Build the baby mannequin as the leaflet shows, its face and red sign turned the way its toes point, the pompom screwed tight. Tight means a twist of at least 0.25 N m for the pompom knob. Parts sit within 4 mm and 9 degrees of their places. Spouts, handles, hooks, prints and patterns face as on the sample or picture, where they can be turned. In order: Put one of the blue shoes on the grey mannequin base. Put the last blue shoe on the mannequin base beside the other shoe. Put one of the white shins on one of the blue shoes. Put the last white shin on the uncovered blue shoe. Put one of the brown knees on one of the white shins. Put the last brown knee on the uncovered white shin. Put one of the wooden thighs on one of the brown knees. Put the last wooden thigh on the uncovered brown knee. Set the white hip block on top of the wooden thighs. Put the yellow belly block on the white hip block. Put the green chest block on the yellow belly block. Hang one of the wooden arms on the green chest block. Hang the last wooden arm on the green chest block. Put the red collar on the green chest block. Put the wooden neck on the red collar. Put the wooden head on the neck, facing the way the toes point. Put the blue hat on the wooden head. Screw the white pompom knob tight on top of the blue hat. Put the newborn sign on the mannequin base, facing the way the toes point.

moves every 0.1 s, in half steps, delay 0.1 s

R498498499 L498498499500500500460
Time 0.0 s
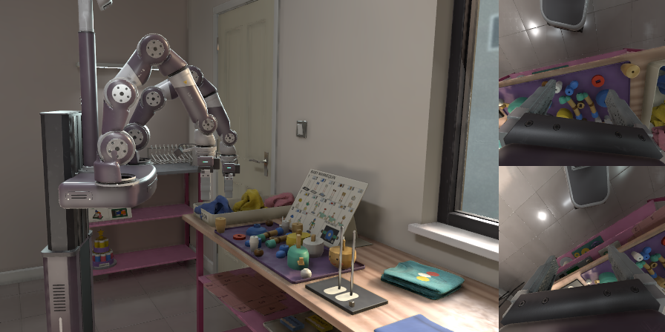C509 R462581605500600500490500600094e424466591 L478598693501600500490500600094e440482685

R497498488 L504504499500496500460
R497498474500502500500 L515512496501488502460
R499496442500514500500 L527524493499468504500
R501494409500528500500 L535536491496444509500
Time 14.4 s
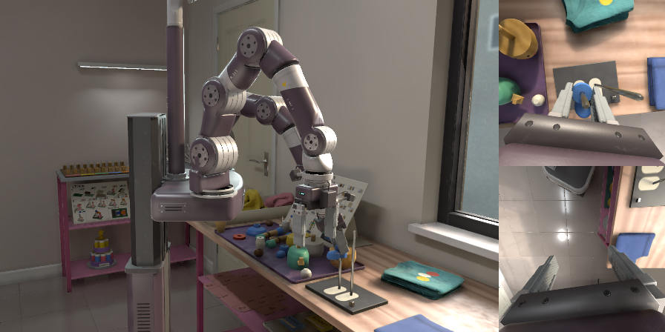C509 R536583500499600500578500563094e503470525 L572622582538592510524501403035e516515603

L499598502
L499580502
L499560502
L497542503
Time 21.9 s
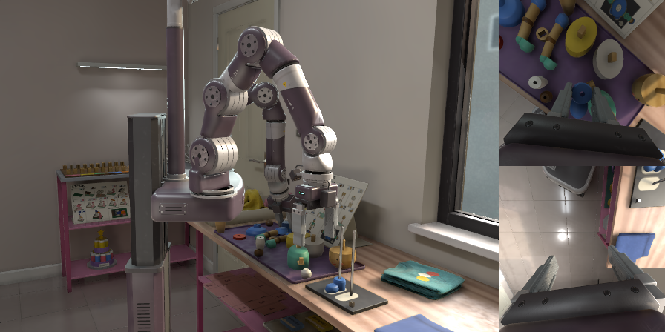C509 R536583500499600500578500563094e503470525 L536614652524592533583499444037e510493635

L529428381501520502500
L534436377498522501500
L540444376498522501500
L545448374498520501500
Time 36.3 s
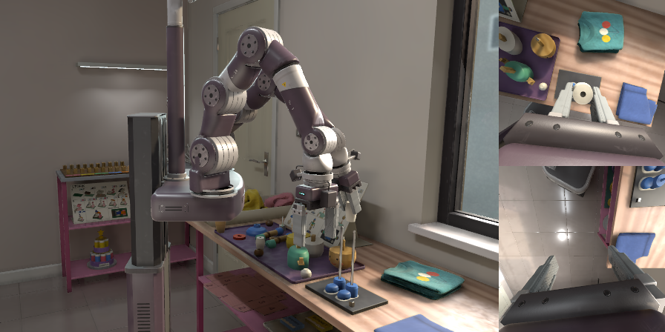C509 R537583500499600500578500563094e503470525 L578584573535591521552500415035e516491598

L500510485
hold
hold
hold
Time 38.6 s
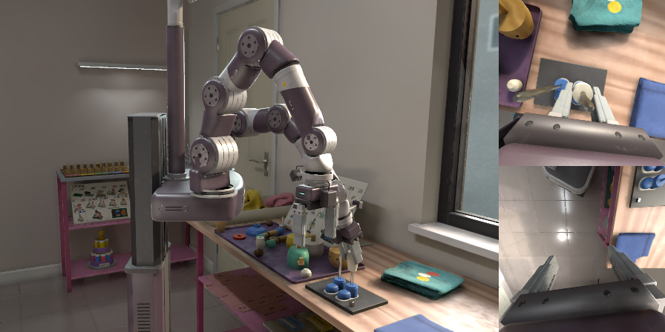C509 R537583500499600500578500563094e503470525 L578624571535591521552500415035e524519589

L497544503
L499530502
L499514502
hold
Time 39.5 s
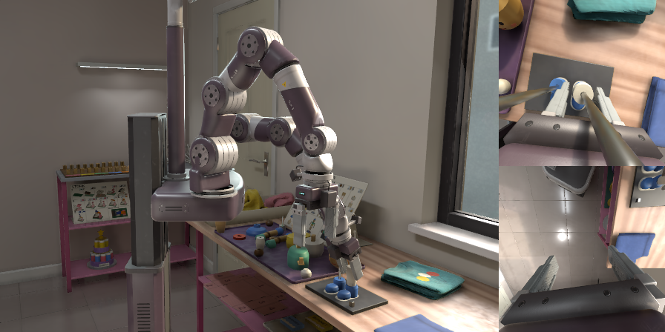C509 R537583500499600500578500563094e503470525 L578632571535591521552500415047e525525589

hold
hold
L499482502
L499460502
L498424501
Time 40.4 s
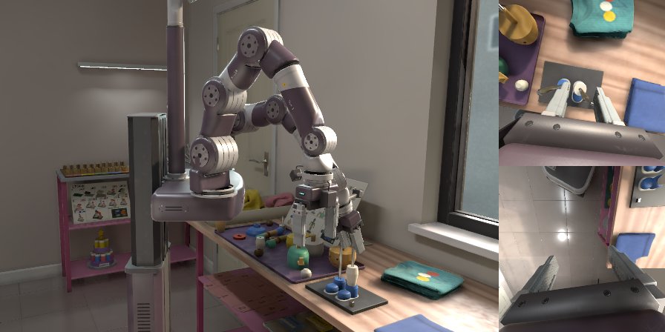C509 R537583500499600500578500563094e503470525 L578605571535591520552499414047e520504593

L496410509502498501500
L491436536502490499500
L482460567500478500500
L470484597500456500500
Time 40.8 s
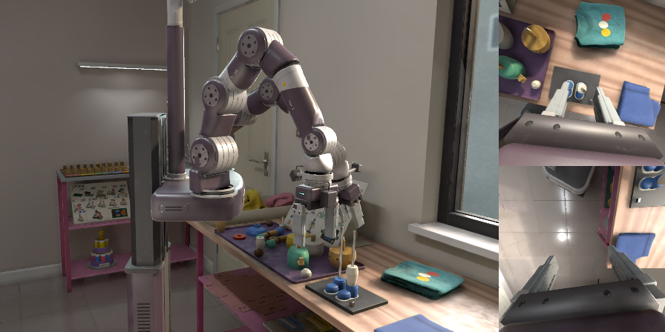C509 R537583500499600501578500563094e503470525 L576591577534591523558499418047e517493599

L460500614501438502500
L453514618501424502500
L451522612500418500506
L449526606502414499500
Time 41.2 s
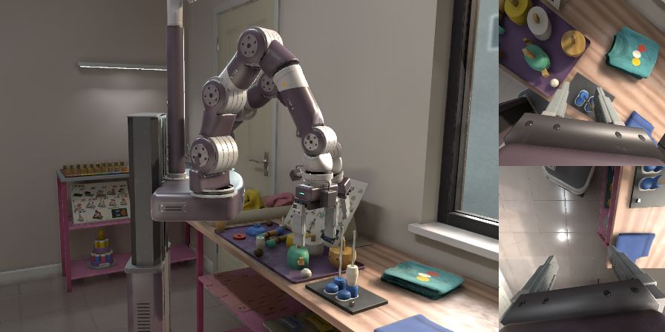C509 R537583500499600500578500563094e503470525 L568593600519592535590499456053e519489606

L447526599502414501500
L445526591502412501500
Re498500501 L446528587501412502500e535506538
L445530583500412500500
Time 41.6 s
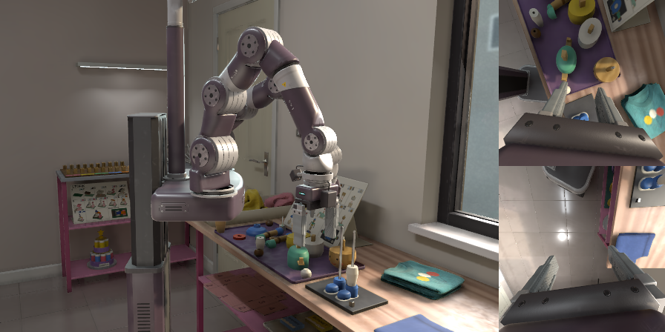C509 R537583500499600501578500563094e503470525 L557599619494592540599500516053e524490614

L444530579500410500500
L441530575500410500500
L442528571501412502500
L442530569501412502500
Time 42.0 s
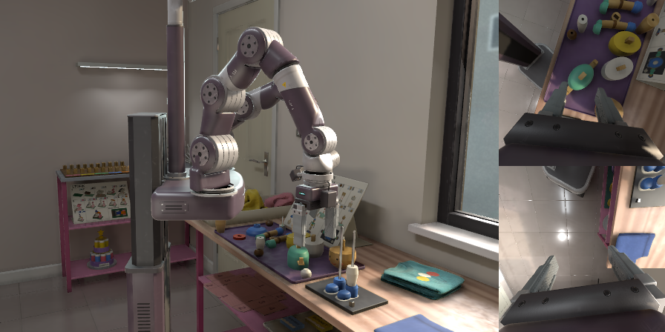C509 R537583500499600501578500563094e503470525 L546606634471592527569500572053e530492626

L443530567502414499500
L441532567502416499500
L439532568500416500500
L435534569500418500500
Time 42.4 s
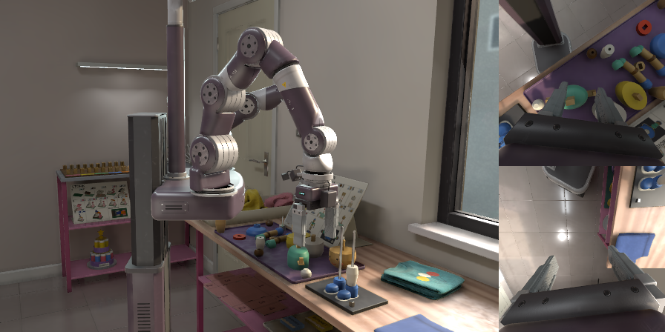C509 R537583500499600501578500563094e503470525 L534613648460592505514500599053e533495644

L434534571500420500500
L428536573500422500500
L426538571502428499500
L430538564502444499500
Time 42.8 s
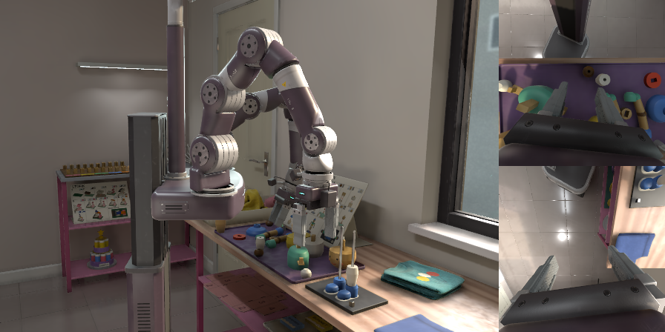C509 R537583500499600500578500563094e503470525 L519621663464592483458501591053e530500669

L438538556502460499500
L458532536502480499500
L476524519
L491512506
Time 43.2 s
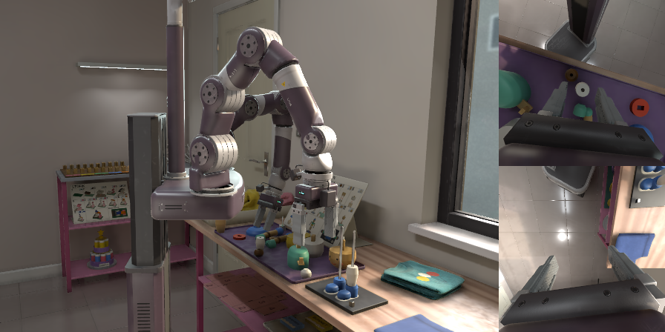C509 R536583500499600500578500563094e503470525 L510628672468592476441501581053e525506682

L497504503
hold
L498498501500500500500
hold
hold
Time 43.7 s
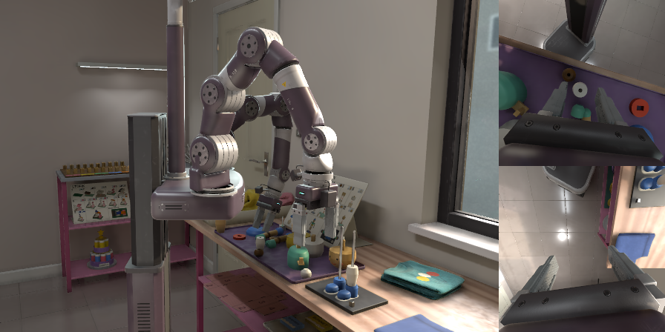C509 R537583500499600500578500563094e503470525 L510628672468592477442500581053e525506683

hold
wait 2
L499500496
hold
hold
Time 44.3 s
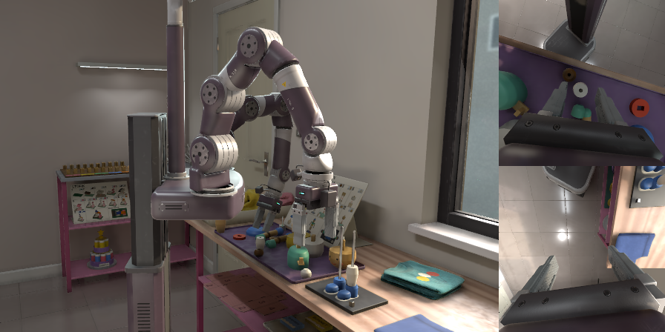C509 R537583500499600500578500563094e503470525 L510628672468592477442500581053e525507682

hold
L498518499
Re498500501 L498538499e520540511
L498552499
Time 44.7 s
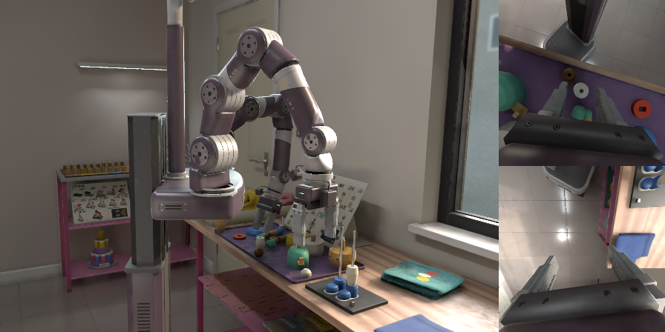C509 R536583500499600500578500563094e503470525 L510632671467592477442500581053e527510683

L498558501500500500500
L498548501
L498532501
L498514501
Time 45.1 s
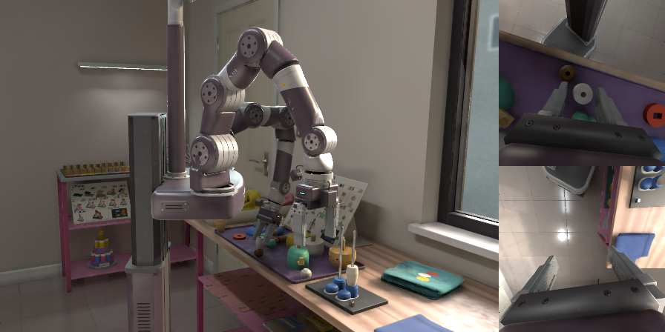C509 R537583500499600500578500563094e503470525 L510642671467591476442500581053e529520685

hold
hold
L498498499500500500460
L498498499500500500460
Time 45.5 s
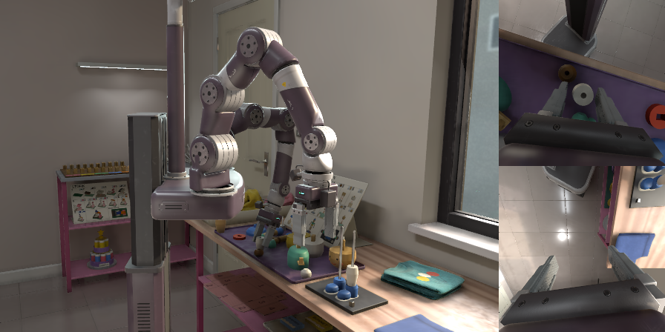C509 R537583500499600500578500563094e503470525 L510643671467592477442500581039e529521685

L498498501500500500461
hold
hold
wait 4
L499482498
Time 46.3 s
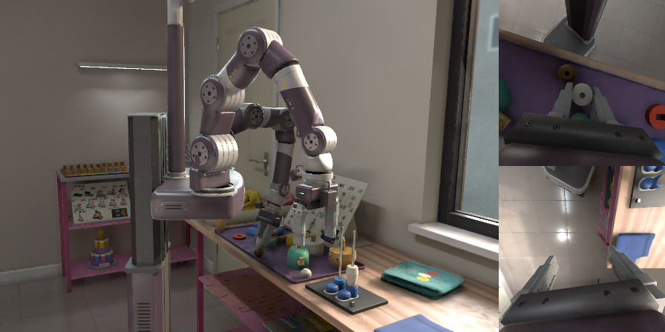C509 R537583500499600500578500563094e503470525 L510643672467591477442500581035e529521685

L501464498
L507446488500498500500
L515436471500496500500
L536428441500488500500
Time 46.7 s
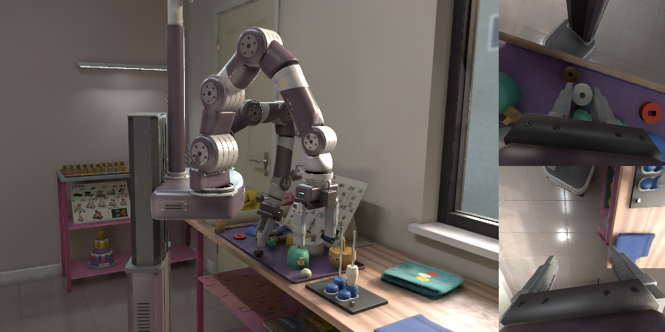C509 R536583500499600500578500563094e503470525 L512633669468592477441500581035e529511681

L554428413498480501500
L564428398498472501500
L569430393498466499500
L569430393498462499500
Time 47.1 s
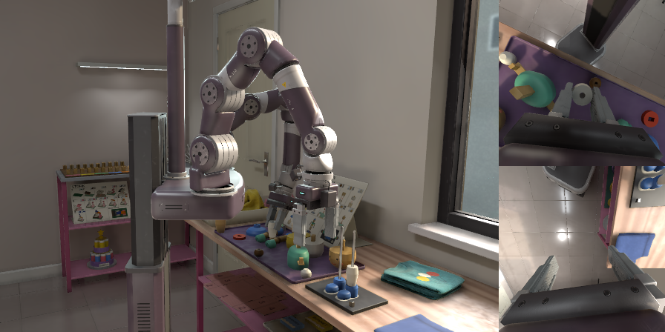C509 R537583500499600500578500563094e503470525 L524618650472592472428499569035e531497663

L569430393496458499500
L569432395496458499500
L571432394496456499500
L573432392496456499500
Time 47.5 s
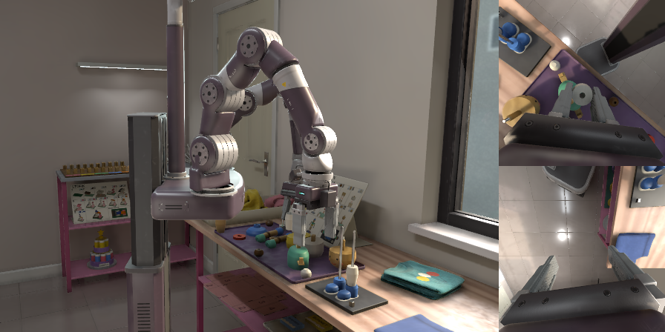C509 R537583500499600500578500563094e503470525 L539605628482592465411500545035e527486647

L575432391498456499500
L573436394498460499500
L573438394498462499500
L574444389498464499500
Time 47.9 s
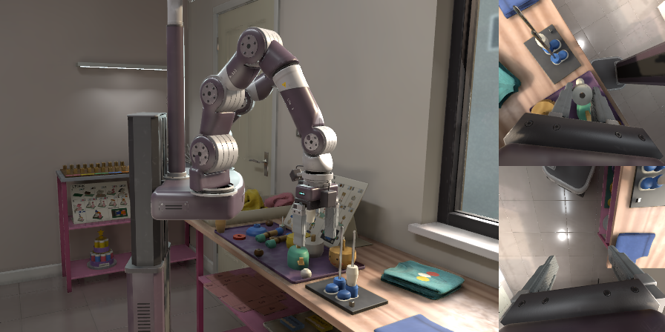C509 R537583500499600500578500563094e503470525 L554591605493592461402500518035e522480634

L574452389498468499500
L567466402496476499500
L555482417496482499500
L539500442498490499500
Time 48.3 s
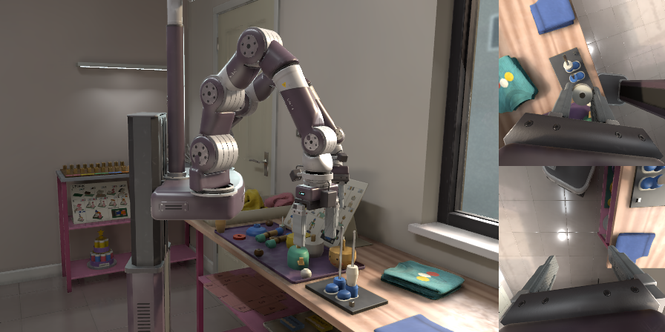C509 R537583500499600500578500563094e503470525 L568584585500591459400500500035e522482624

L520512468
L508510490
hold
hold
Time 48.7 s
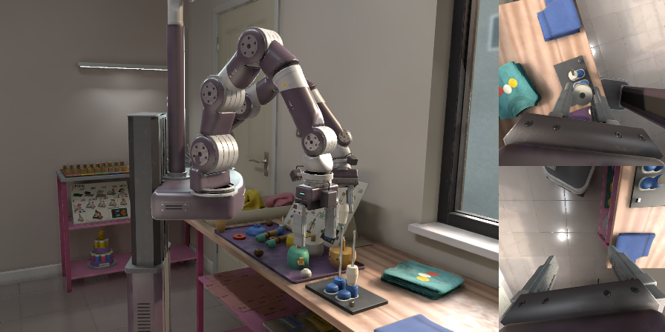C509 R537583500499600500578500563094e503470525 L571586581501591459400501498035e524484622

hold
L498500501
hold
hold
hold
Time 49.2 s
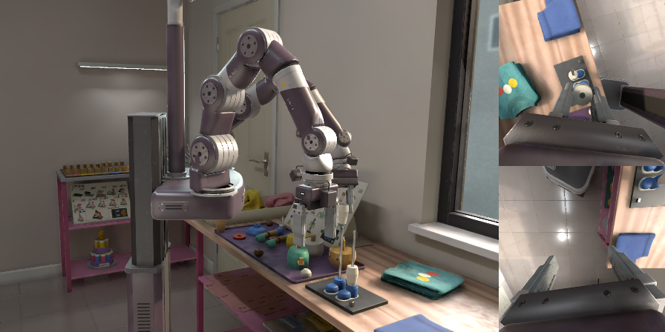C509 R537583500499600500578500563094e503470525 L571586581501591459400501498035e524484621

hold
hold
L499496502
L499496504
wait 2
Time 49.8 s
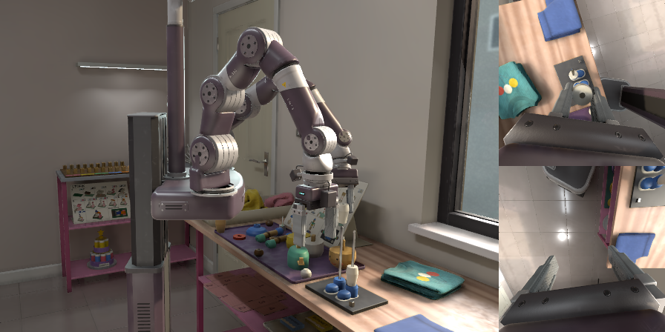C509 R537583500499600500578500563094e503470525 L571586581501591459400501498035e524484622

hold
L496508501499500496500
L499516502500498494500
L499524502500500494500
L497532503
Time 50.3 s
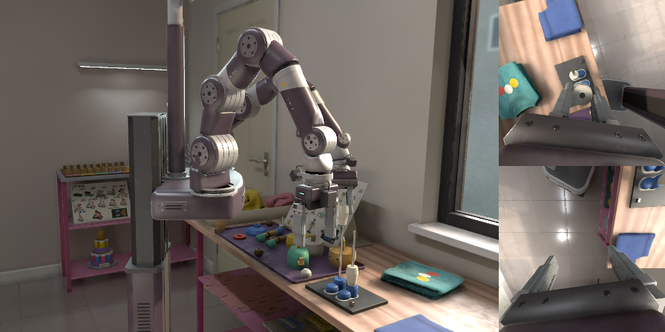C509 R537583500499600500578500563094e503470525 L571588581504591459400503497035e525485621

L497550503
L499570502
L499590502
L499602502
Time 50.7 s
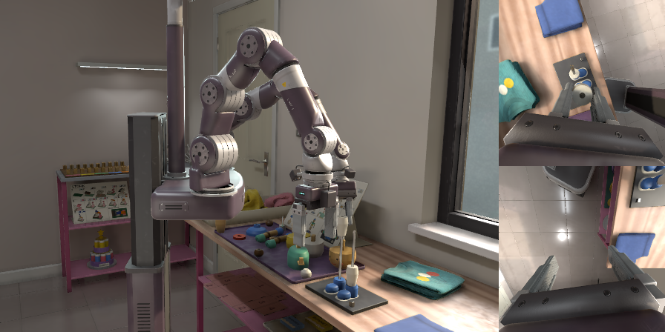C509 R537583500499600500578500563094e503470525 L571601581504591459400504498035e531495619

L499606502
L499604502
L499586502
L499566502
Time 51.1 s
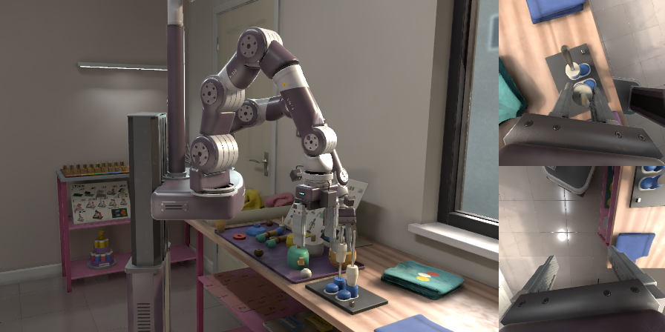C509 R537583500499600500578500563094e503470525 L571623581504591459400503498035e537511617

L499546502
L499528502
L499514502
hold
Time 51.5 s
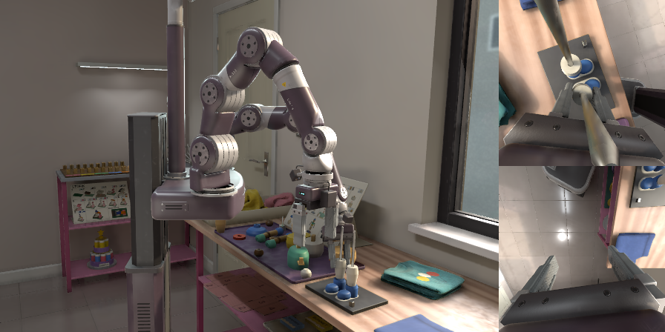C509 R537583500499600500578500563094e503470525 L571632581504591459400504498035e539518616

hold
hold
L499498502500498500512
hold
L499498502500500500500
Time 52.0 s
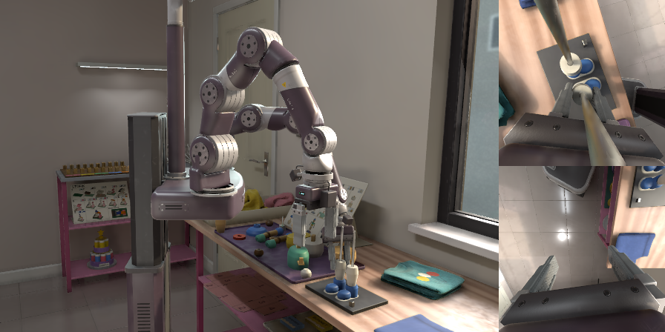C509 R537583500499600500578500563094e503470525 L571632581505591459400504497047e539518616

hold
hold
hold
L496480501
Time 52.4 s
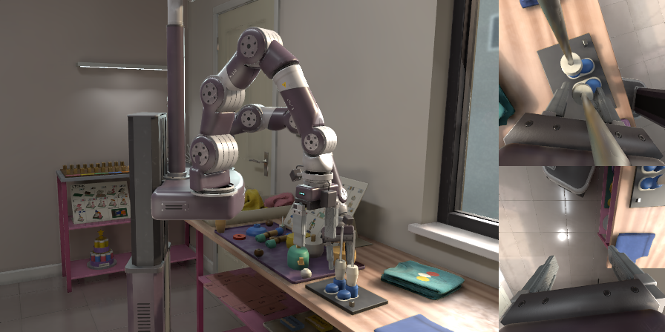C509 R537583500499600500578500563094e503470525 L571632581505591459400504498047e539518616

L496458501
L499424502
L499396502
L499374502
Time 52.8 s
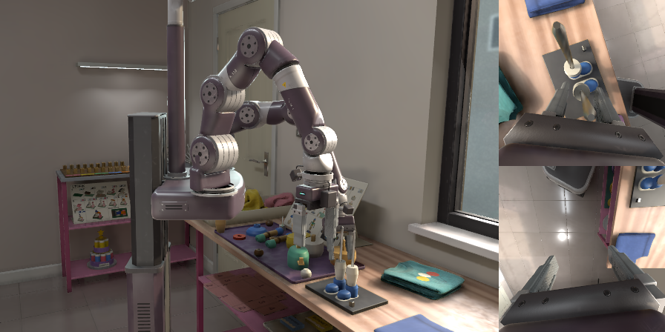C509 R537583500499600500578500563094e503470525 L571618581505591459400504497047e535505617

L496372501
L495386503
L492408508
L475440531501506502500
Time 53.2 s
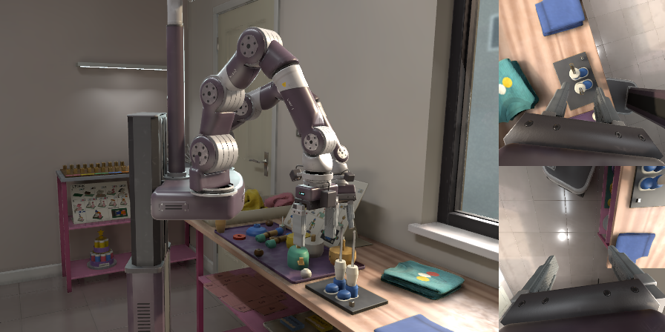C509 R536583500499600500578500563094e503470525 L570595582505591459400504497047e527488621

L453470558501514502500
L431504584501524502500
L419528600501534502500
L411546608501544502500
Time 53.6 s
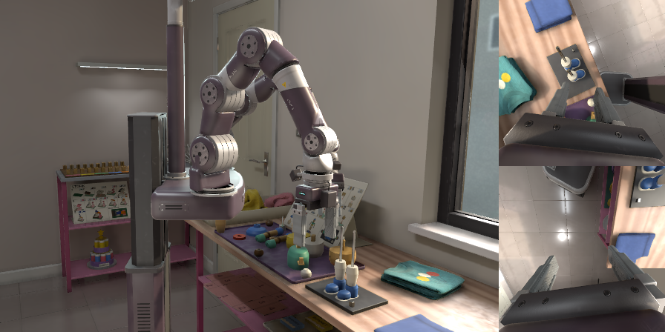C509 R537583500499600500578500563094e503470525 L558594597498591459401504513047e523483629

L412554606501548502500
L415560603501552502500
L415564601501554504500
L415566601503554503500
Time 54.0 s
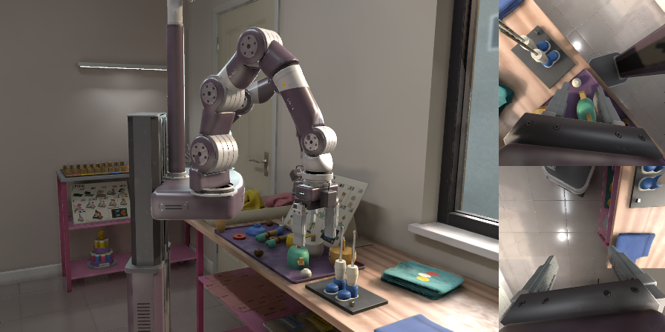C509 R537583500499600500578500563094e503470525 L541606618483591462411503546047e527488641

L414566603502556501500
L417566601502554501500
L415568603502552501500
L418568604504548501500
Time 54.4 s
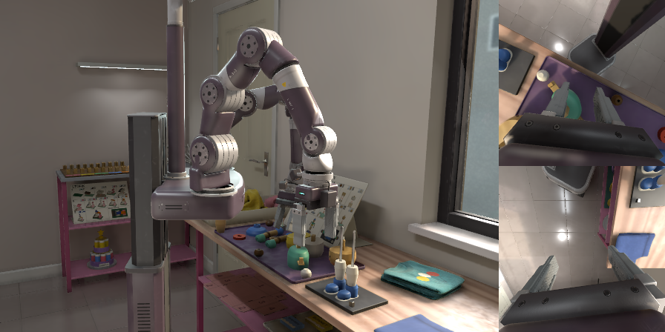C509 R537583500499600500578500563094e503470525 L525620638470591471435502576047e532499653

L421566601504542501500
L430562589504534501500
L442554571502524501500
L460542546502514499500
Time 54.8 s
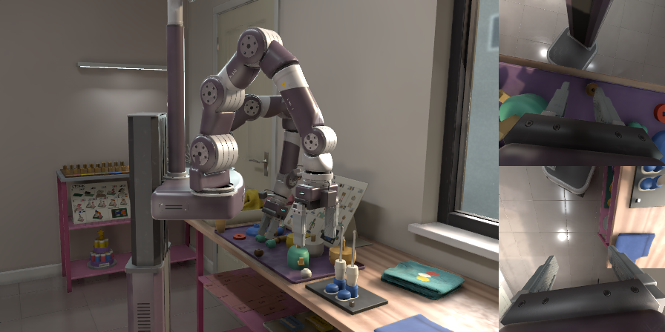C509 R537583500499600500578500563094e503470525 L511632657463591480454501589047e533511669

L479530524
L490518511
hold
hold
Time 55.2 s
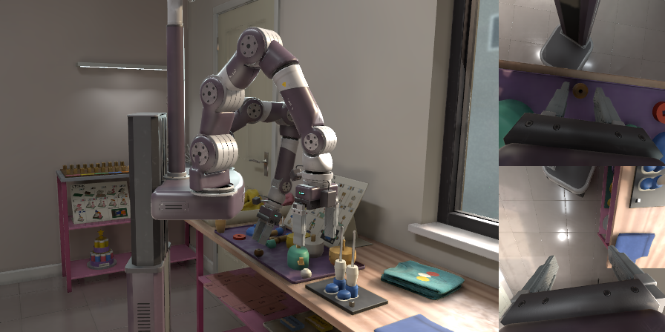C509 R537583500499600500578500563094e503470525 L508637660463591482457501590047e533515672

hold
hold
Le515500502
hold
hold
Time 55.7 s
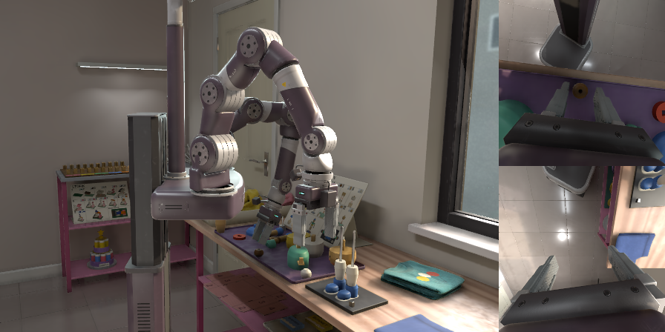C509 R536583500499600500578500563094e503470525 L508637660463591482457500590047e534515672

L498514501
L498530501
Re498500501 L498544501e518546506
L498546501
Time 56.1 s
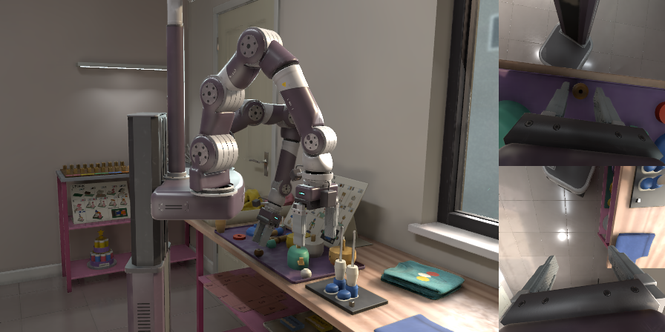C509 R536583500499600500578500563094e503470525 L508641660463591482457500590047e535521673

L498540501
L498526501
L498512499
hold
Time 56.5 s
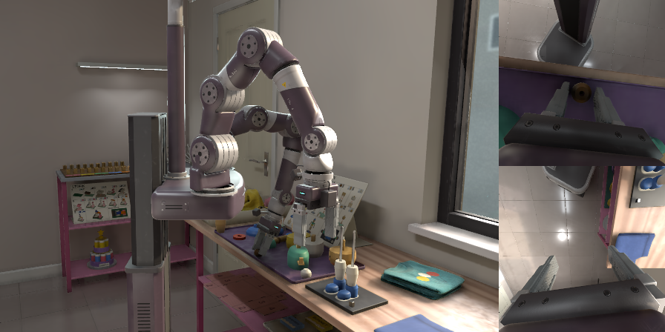C509 R537583500499600500578500563094e503470525 L508648660463591482457500590047e537527674

hold
L498500501500500500460
L498500501500500500460
L498498501500500500466
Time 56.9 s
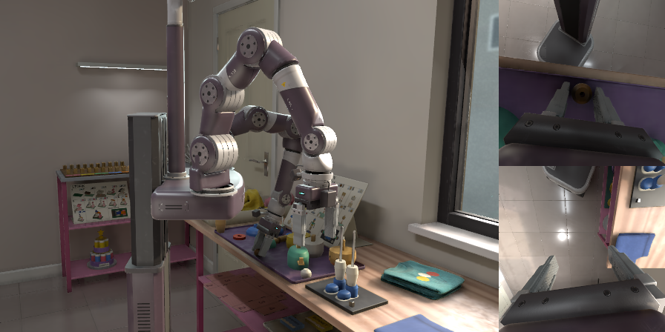C509 R537583500499600500578500563094e503470525 L508649660463591482457500590034e537527674

hold
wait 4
L499500498
hold
hold
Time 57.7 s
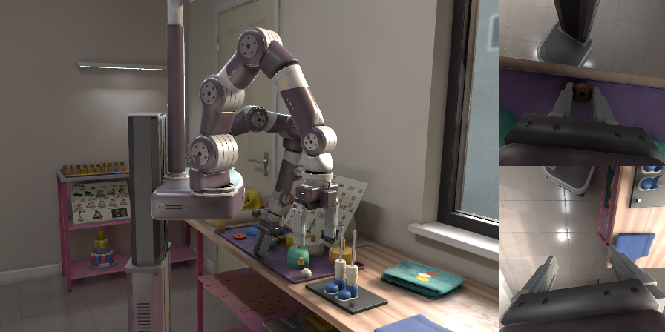C509 R537583500499600500578500563094e503470525 L508649660463591482457500590034e537527673

hold
hold
R498492501 L498492501
R498480501e503478497 L498480501e502482499
R498466501e505464497 L498468501e502468499
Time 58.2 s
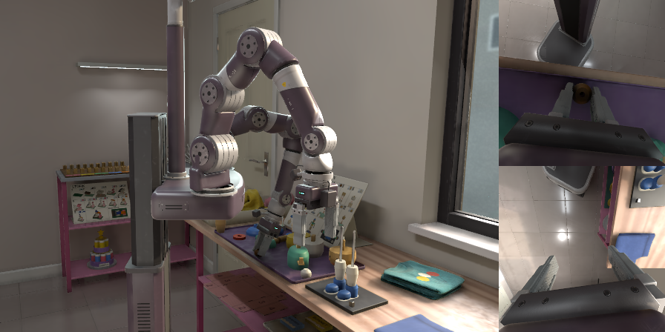C509 R537582500499600500578500563094e503469526 L508648660463591482457500590034e537526674

R498454501e505452497 L500456500e502456499
R498446501e500448500 L498446501e499448498
R496436501e495444503 L498436501e499436498
R496440499e495448503 L498440501e499440498
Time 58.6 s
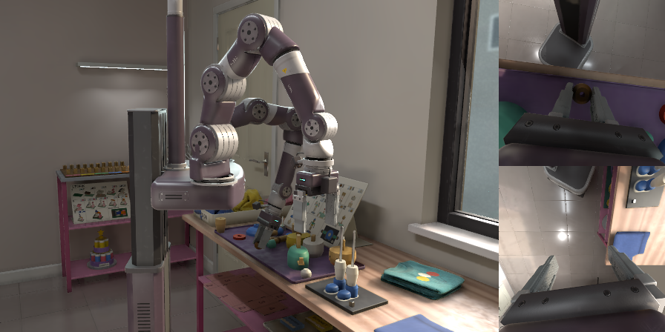C509 R537572500499600500578500563094e502458526 L508638660463591482457500590034e537515674

R498448499e498452501 L498448501e499450498
R498452501e502454499 L498452501e499454498
R500454500e502454499 L498454501e502454499
R498452501e500454500 L498452501e502454499
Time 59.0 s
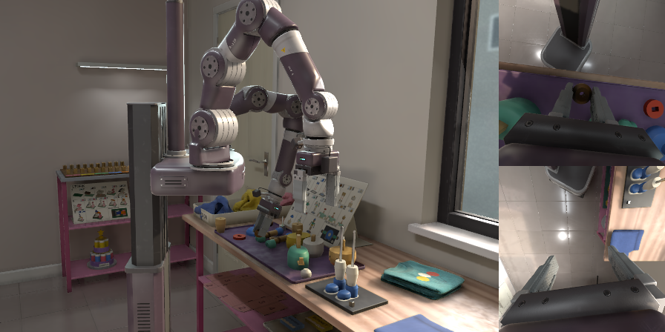C509 R537561500499600500578500563094e502448526 L508627660463591482457500590034e537504673

R496456501e502456499 L498456499e502456499
R496454501e500456500 L498456499e499456498
R498454501e502456499 L498456501e499456498
R498454501e502456499 L498454501e500454500
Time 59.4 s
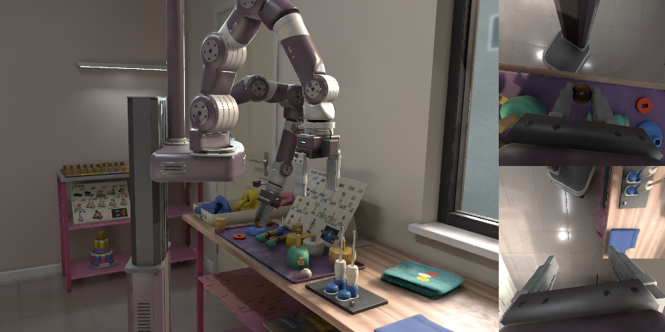C509 R537552500499600500578500563094e502439526 L508618660463591482457500590034e537495673

R498462501e505458497 L498460501e502462499
R498472501e509466494 L498472501e504474499
R498484499 L498486501
hold
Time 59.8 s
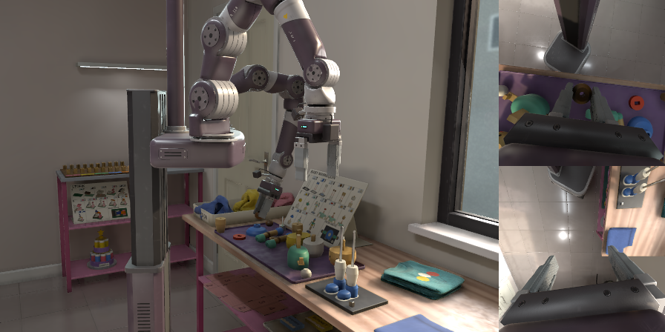C509 R537545500499600500578500563094e503432525 L508611660463591482457500590034e537489674

hold
hold
hold
L509496485
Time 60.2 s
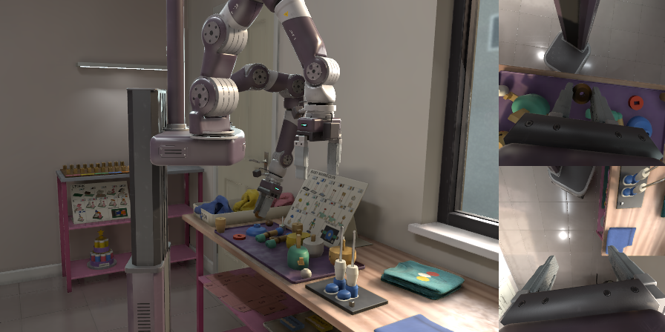C509 R537545500499600500578500563094e503432525 L508611660463591482457500590034e537489674

R498498501 L522492467500506500500
L539486444500528500500
L553480426500552500500
L562474415499572498500
